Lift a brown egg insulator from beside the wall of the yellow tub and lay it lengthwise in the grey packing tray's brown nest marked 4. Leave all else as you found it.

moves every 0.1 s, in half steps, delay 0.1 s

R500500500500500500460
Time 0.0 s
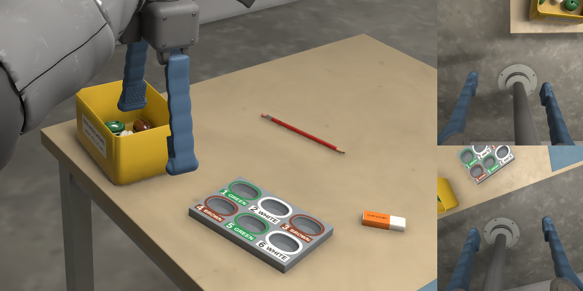C532 R491607421500600500546500411124e464556343 L417624497500600500546500411124e351573547

R495506517501500498460
R488512543503500497460
R480522576505498493460
R473530604508496492460
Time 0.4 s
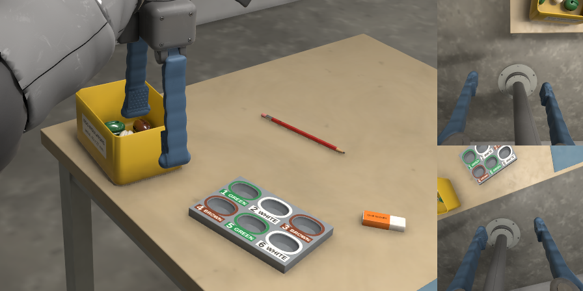C532 R490608426501600501546501411084e464557347 L417624497500600500546500411124e351573547

R469534619509496489460
R467538629510496487460
R465538633511496485466e496536592
R464538635513496484500
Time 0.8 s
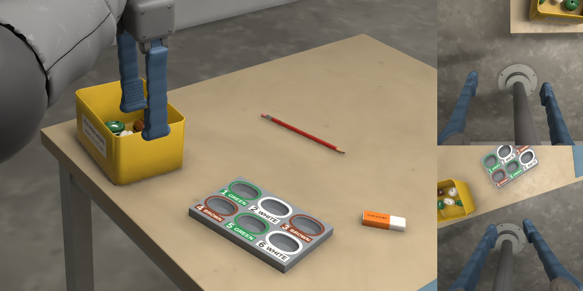C532 R485614445507600506548501412044e464560360 L417623497500600500546500411124e351573547

R464538635513496484500
R466538636514496482500
R463538637514496482500
R465538637514496482500
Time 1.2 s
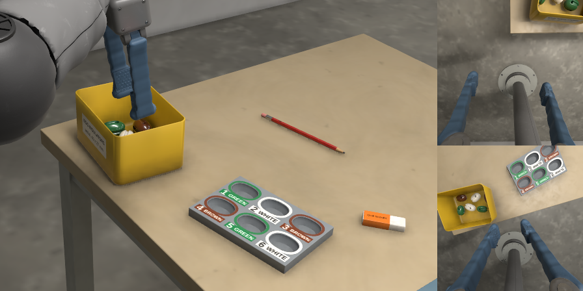C532 R480620466516598512550502413043e462566376 L417624497500600500546500411124e351573547

R464538635513496484500
R466538636513496484500
R468542632513496486500
R470546626513496486500
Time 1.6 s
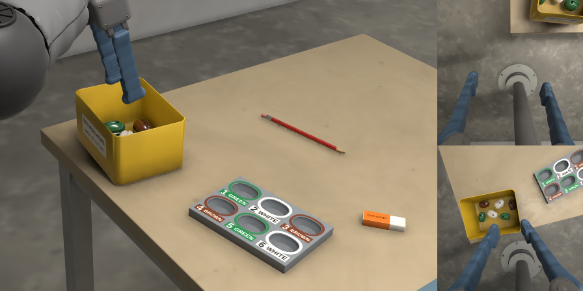C532 R475626487523596518552504415043e456570392 L417623497500600500546500411124e351573547

R480548609510496487500
R488548584509496489500
R496540555
hold
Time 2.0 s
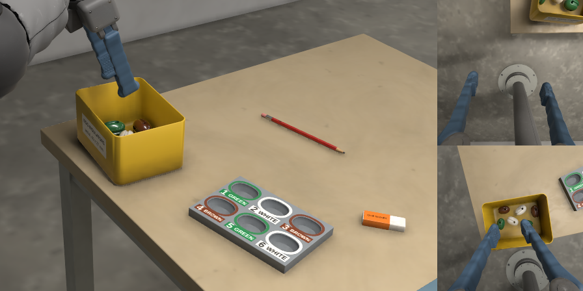C532 R472633502528593522554504416043e449575404 L417624497500600500546500411124e351573547

R502512512
hold
hold
hold
R502504501
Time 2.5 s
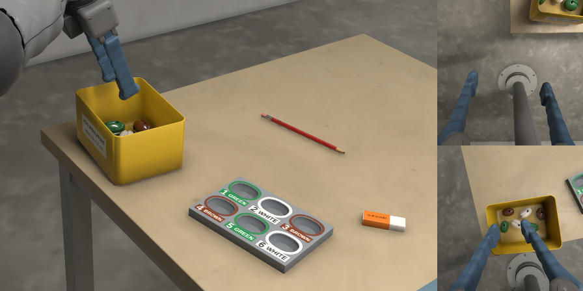C532 R473635503529593523554505416043e449576405 L417623497500600500546500411124e351573547

R506522507
R513546516
R518574525500498500500
R522592531
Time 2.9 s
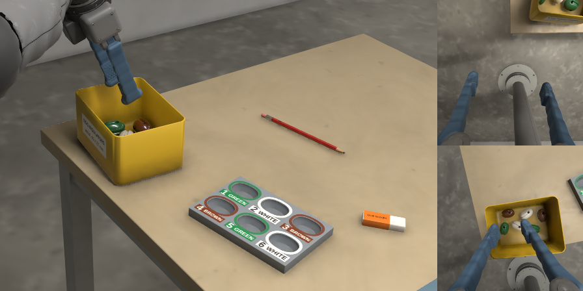C532 R474640505528593523554504416043e446578407 L417624497500600500546500411124e351573547

R523596532
R523588527501498498500
R519572521
R515556515
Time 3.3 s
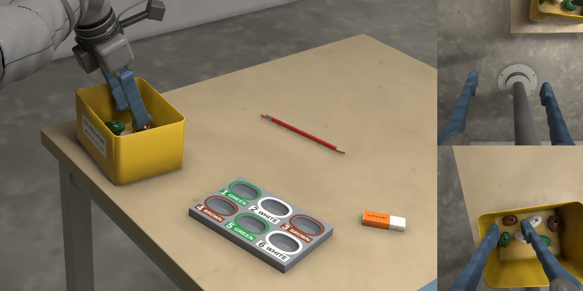C532 R478654509528593523555504417043e439584414 L417624497500600500546500411124e351573547

R512538512
R508528508
hold
hold
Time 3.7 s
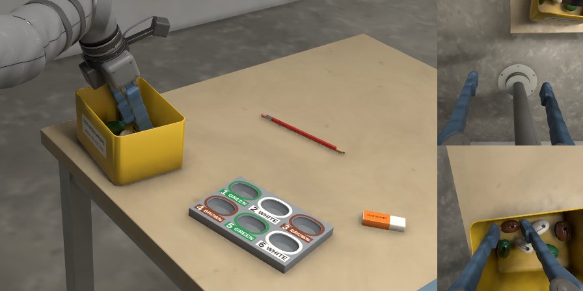C532 R479659511528593524555504417043e436586417 L417623497500600500546500411124e351573547

hold
R502502501500500500491
hold
hold
hold
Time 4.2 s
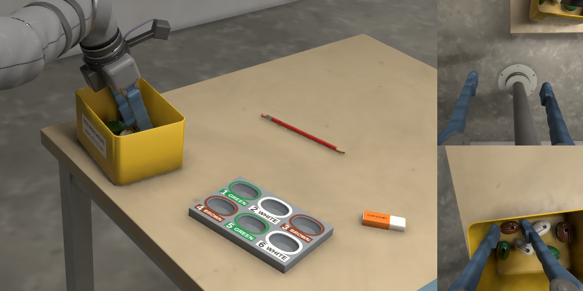C532 R479660511528593524555504417042e436586417 L417623497500600500546500411124e351573547

hold
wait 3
R495482496
R489460489
R483432480
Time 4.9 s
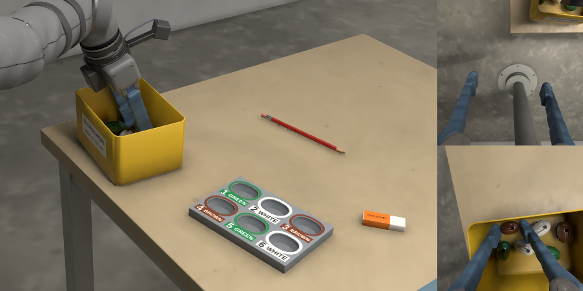C532 R479659511529593524555504417038e437586415 L417624497500600500546500411124e351573547

R479410467
R484396452497498503500e563458440
R497390436494496504500
R523404416491492507500
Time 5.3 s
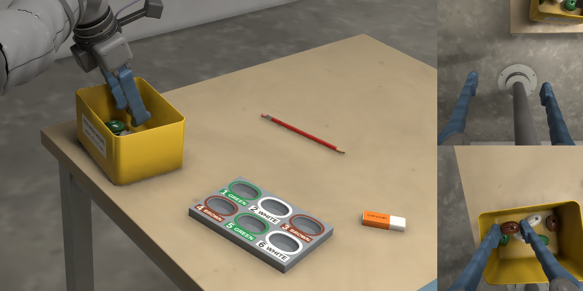C532 R476645506529593524556504417038e446581406 L417624497500600500546500411124e351573547

R547428400487488510500
R572460394485486511500
R588484392484484513500
R596502393484482513500
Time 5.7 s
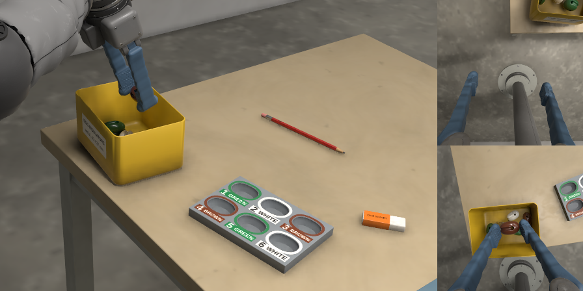C532 R483634491523595520560502420038e454576395 L417623497500600500546500411124e351573547

R600510393484482513500
R602518393484482513500
R601524395484482513500
R594540401486482512500
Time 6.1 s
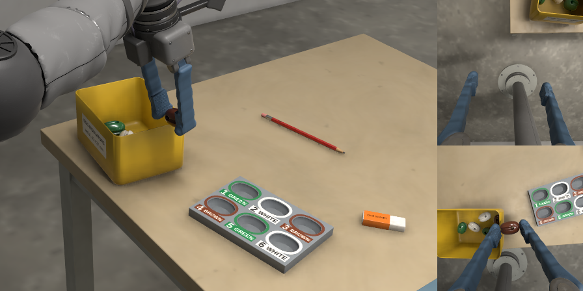C532 R498636475515598514568500427038e457576388 L417623497500600500546500411124e351573547

R583556413489484511500
R561570435491488507500
R540572458494492504500
R520554478
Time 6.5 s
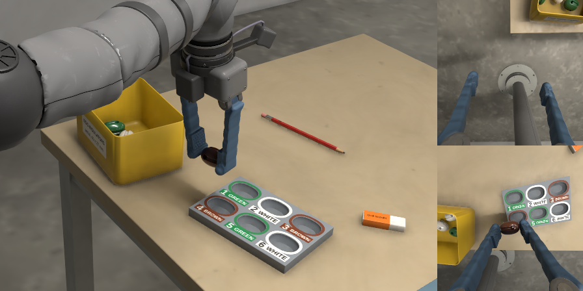C532 R510644462507599509574501432038e456579389 L417623497500600500546500411124e351573547

hold
hold
hold
hold
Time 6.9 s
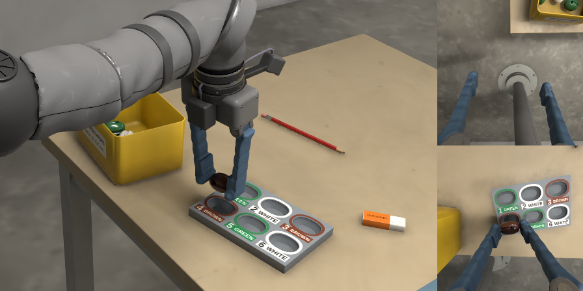C532 R512650460507599508575500433038e456580389 L417623497500600500546500411124e351573547

R500516500
R499532502499502502500
R499540502
R499538502
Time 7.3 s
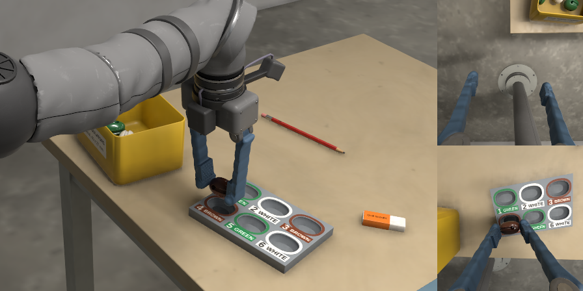C532 R512653460507599508574500433038e454581391 L417624497500600500546500411124e351573547

R499530502
R502522501
R502514501
R501506503501500498500
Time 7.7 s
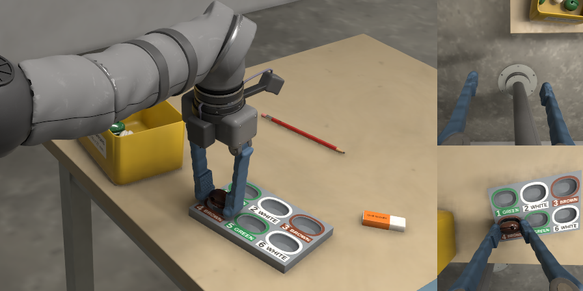C532 R512657460506600508574500433038e453583393 L417624497500600500546500411124e351573547

hold
hold
R500500500
hold
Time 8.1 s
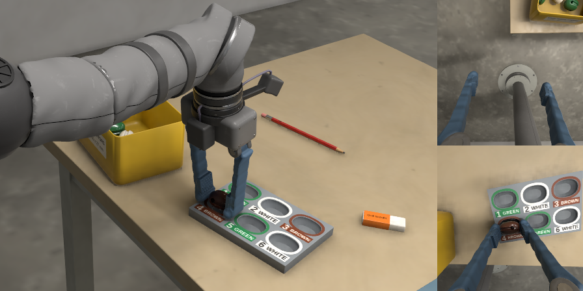C532 R512658460507599508574500433038e453583392 L417623497500600500546500411124e351573547

R500500500500500500513
hold
hold
hold
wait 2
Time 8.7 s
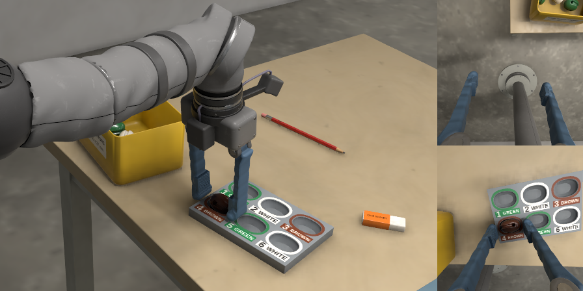C532 R512658460507599508574500433051e453583392 L417624497500600500546500411124e351573547

R500498500
R498486499
R499468497
R499446497
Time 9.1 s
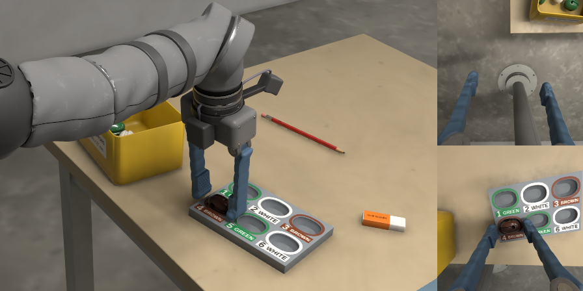C532 R512656460507599508574500433051e454583391 L417624497500600500546500411124e351573547

R500428496e518464479
R497410497
R495400496
R495404496
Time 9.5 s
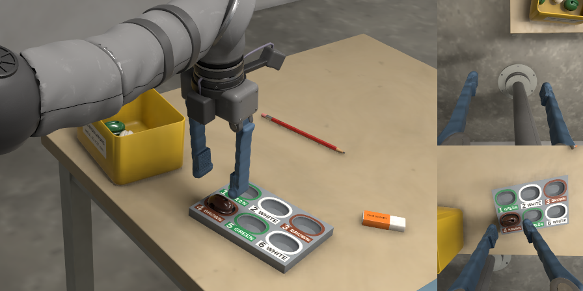C532 R512644460508599508574500433051e457577387 L417623497500600500546500411124e351573547

R495418496
R497446497499500502500
R499470497
hold
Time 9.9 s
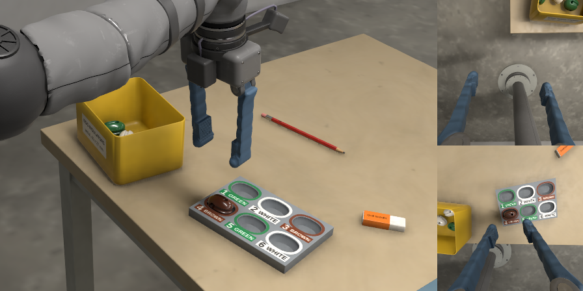C532 R511633459507599508574500433051e458572386 L417624497500600500546500411124e351573547

hold
hold
hold
hold
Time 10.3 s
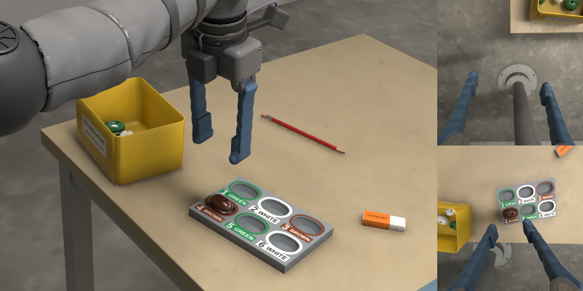C532 R511633459507599508574500433051e458572386 L417624497500600500546500411124e351573547

hold
hold
hold
hold
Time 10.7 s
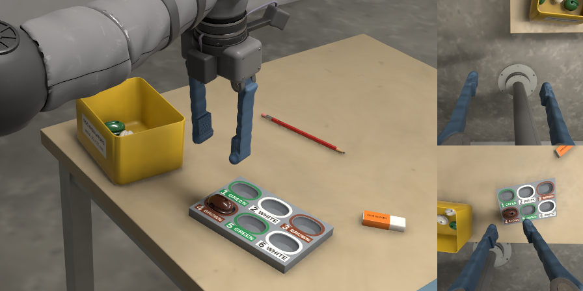C532 R511633459507599508574500433051e458572386 L417623497500600500546500411124e351573547

done
